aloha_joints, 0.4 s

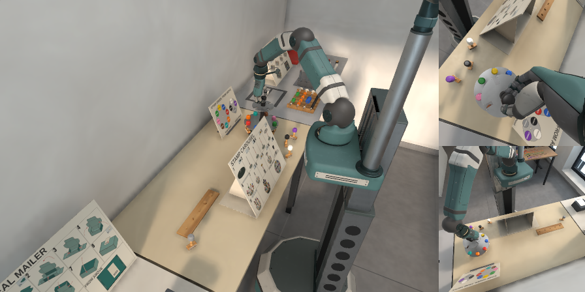R joints 52 51 78 51 -118, 397 -484 255, -24 -55 -80, 32 73 -60, 26, tips 14 24 124, 24 64 125, 7 66 125. Torso joints 796. Base. Camera 232 1127 1139, 20 -77 -61, -97 -26 1
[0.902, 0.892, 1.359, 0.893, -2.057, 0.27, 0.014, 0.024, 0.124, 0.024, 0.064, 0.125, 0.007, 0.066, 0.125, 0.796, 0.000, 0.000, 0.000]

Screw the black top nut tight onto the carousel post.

[0.927, 0.988, 1.169, 0.985, -1.132, 0.11, 0.016, 0.033, 0.122, 0.023, 0.059, 0.124, 0.006, 0.060, 0.123, 0.796, 0.000, 0.000, 0.000]
